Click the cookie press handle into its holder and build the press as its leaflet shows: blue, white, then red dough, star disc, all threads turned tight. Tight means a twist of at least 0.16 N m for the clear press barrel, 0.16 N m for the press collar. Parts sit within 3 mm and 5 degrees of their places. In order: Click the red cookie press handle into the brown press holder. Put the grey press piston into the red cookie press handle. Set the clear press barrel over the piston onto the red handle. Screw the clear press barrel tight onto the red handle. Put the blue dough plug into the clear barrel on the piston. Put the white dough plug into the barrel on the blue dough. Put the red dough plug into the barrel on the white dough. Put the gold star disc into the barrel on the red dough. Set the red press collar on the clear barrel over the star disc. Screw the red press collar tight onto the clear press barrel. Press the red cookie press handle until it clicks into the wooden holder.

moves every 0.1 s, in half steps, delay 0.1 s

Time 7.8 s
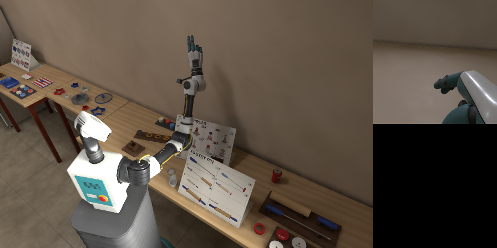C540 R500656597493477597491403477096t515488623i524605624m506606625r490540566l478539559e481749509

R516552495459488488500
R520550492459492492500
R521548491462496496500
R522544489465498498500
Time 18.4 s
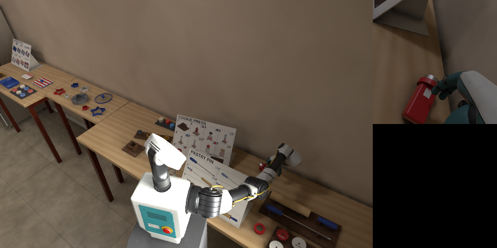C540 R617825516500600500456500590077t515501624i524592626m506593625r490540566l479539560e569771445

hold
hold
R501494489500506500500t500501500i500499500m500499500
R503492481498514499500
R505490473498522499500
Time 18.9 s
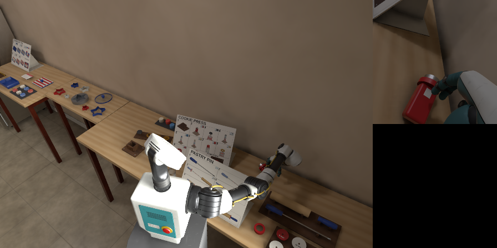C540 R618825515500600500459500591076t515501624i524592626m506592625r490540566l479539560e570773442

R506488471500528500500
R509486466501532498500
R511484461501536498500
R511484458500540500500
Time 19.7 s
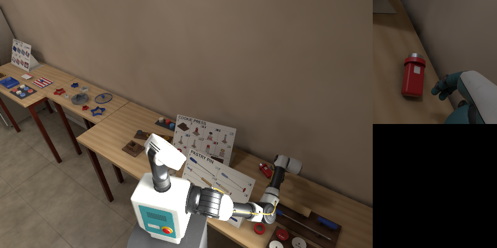C540 R623820501501600498507502600075t515501624i524592625m506592625r490540566l479539560e574784414

R512484459500540500500
R513486457500540500500
R513486457498542499500
R512484459498542499500
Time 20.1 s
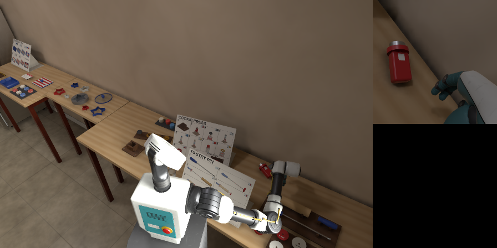C540 R626818492501600498534502594075t515501624i524592625m506592625r490540566l479539560e577782402

R514484460498540499500
R514484460498540499500
R514486460499540502500
R512486459499540502500
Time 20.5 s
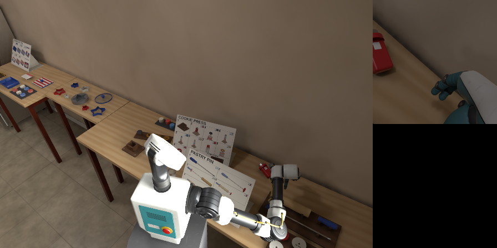C540 R630816484501600496560502580075t515501624i524592625m506592625r490540566l479539560e579777394

R513484457497540501500
R512484459498540499500
R514484460498542499500
R513486462498540499500
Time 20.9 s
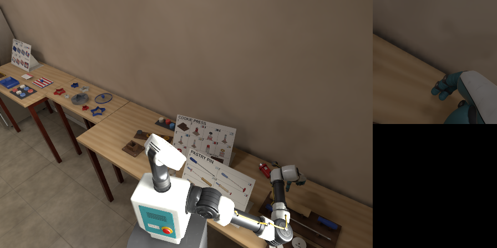C540 R633813475499600496580503560075t515501624i524592625m506592625r490540566l479539560e582771387

R513486462497538501500
R511486465499534502500
R509488471499528502500
R505490478500522500500
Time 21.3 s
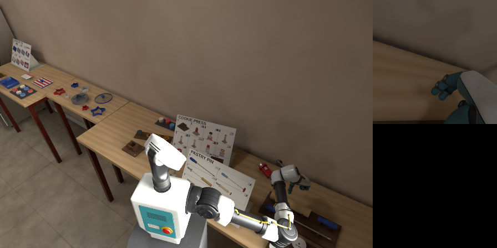C540 R636811468498600496593504537075t515501624i524592625m506592625r490540566l479539560e584764384

R504492484498516499500
R502494492498510499500
R499494497
R498496499500500500500
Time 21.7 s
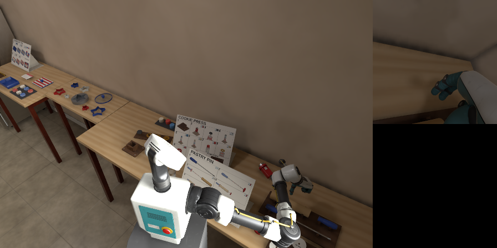C540 R637810465497600495596504527075t515501624i524592625m506592625r490540566l479539560e585763384

hold
hold
hold
hold
hold
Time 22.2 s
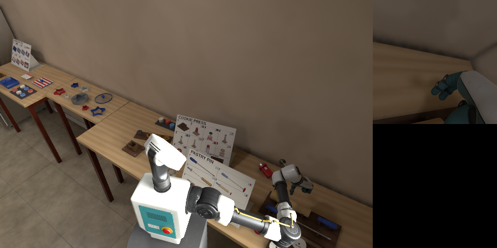C540 R637810465497600495596504528075t515501624i524592625m506592625r490540566l479539560e585762384

R498498504
hold
hold
hold
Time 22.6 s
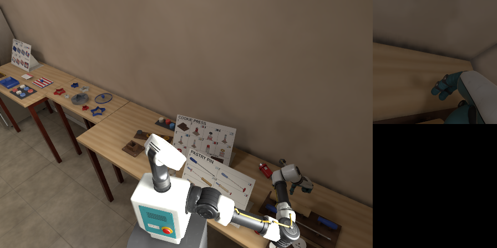C540 R637810466497600495596504528075t515501624i524592625m506592625r490540566l479539560e584764384

hold
B498498505
B496495515
B493491526
B489487536
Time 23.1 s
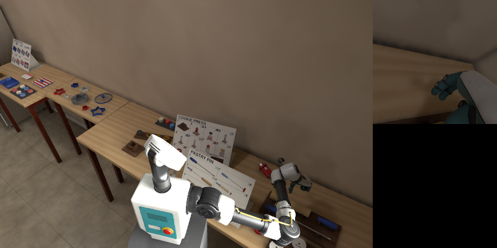C540 R636810471497600495595504532075t515501624i524592625m506592625r490540566l479539560e587764387

B486484545
B485481554
B483478562
B481476568
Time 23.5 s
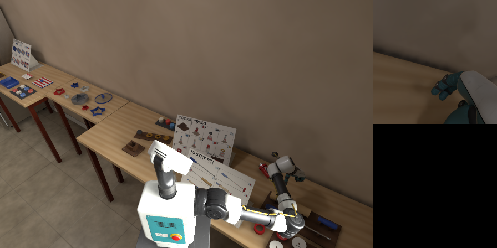C540 R631810488498600495589504546075t515501624i524592625m506592625r490540566l479539560e595764398

B479473574
B479472577
B478471580
B478471580
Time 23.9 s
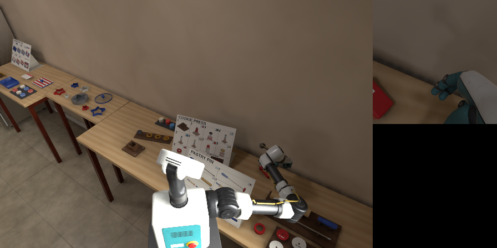C540 R619810512499600495576504565075t515501624i524592625m506592625r490540566l479539560e604764417

B478471580
B479472578
B480474573
B481475569
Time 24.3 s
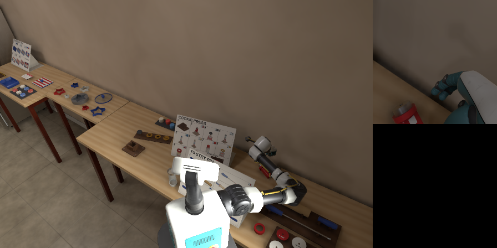C540 R601810533501600495559504581075t515501624i524592625m506592625r490540566l479539560e609764437

B482478563
B484481555
B487484547
B489487537
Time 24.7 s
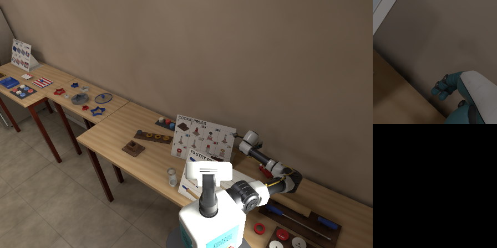C540 R585810545501600495544504590075t515501624i524592625m506592625r490540566l479539560e609764452

B492490527
B495494517
hold
hold
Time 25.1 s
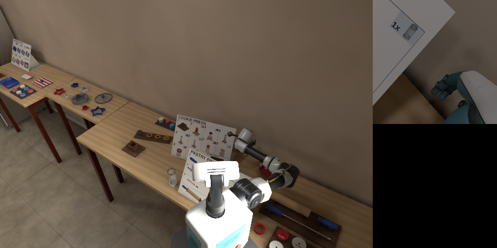C540 R579810549502600495539504592075t515501624i524592625m506592625r490540566l479539560e609764457

R496496498 B500500500
R506500497499506497500
R516506495499514497500
R527512492500520496500
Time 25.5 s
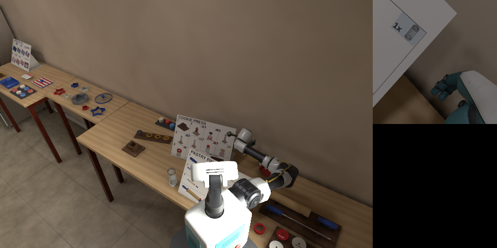C540 R580811548503600494543504590075t515501624i524592625m506592625r490540566l479539560e608766457

R537514486498526495500
R548518478499532493500
R558520472497536492500
R562522467497538492500
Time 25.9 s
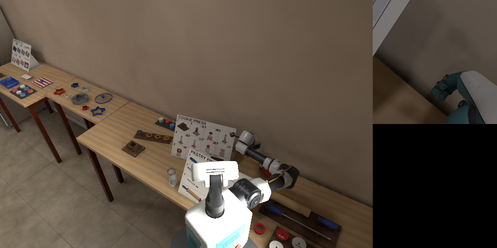C540 R590815545506600493561502579075t515501624i524592625m506592625r490540566l479539560e610764455

R562522467497538492500
R556518471497538494500
R547516475495538493500
R535514480494534495500
